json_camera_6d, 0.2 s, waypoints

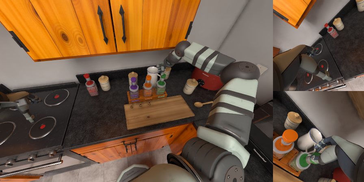R 178 -133 700, -1 68 73, -12 -73 67, 23, tips 13 20 105, 20 56 105, 5 56 105, -8 34 55. L -389 73 367, 0 68 73, 43 66 -62, 81, tips 13 10 103, 18 -89 104, 3 -89 105, -11 -90 102. Base. Camera 668, 0 -68 -73
{"right": {"position": [0.178, -0.133, 0.700], "rotation": [-0.992, 0.084, -0.092, -0.124, -0.728, 0.674], "gripper": 0.023, "thumb": [0.013, 0.020, 0.105], "index": [0.020, 0.056, 0.105], "middle": [0.005, 0.056, 0.105], "ring": [-0.008, 0.034, 0.055]}, "left": {"position": [-0.389, 0.073, 0.367], "rotation": [0.902, -0.314, 0.296, 0.431, 0.659, -0.617], "gripper": 0.081, "thumb": [0.013, 0.010, 0.103], "index": [0.018, -0.089, 0.104], "middle": [0.003, -0.089, 0.105], "ring": [-0.011, -0.090, 0.102]}, "base": [0.000, 0.000, 0.000]}

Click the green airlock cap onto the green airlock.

{"right": {"position": [0.200, -0.136, 0.703], "rotation": [-0.994, 0.079, -0.076, -0.110, -0.728, 0.677], "gripper": 0.014, "thumb": [0.013, 0.025, 0.105], "index": [0.020, 0.051, 0.105], "middle": [0.005, 0.051, 0.105], "ring": [-0.008, 0.034, 0.054]}, "left": {"position": [-0.389, 0.073, 0.367], "rotation": [0.902, -0.314, 0.295, 0.431, 0.659, -0.616], "gripper": 0.081, "thumb": [0.013, 0.010, 0.103], "index": [0.018, -0.089, 0.104], "middle": [0.003, -0.089, 0.105], "ring": [-0.011, -0.090, 0.102]}, "base": [0.000, 0.000, 0.000]}
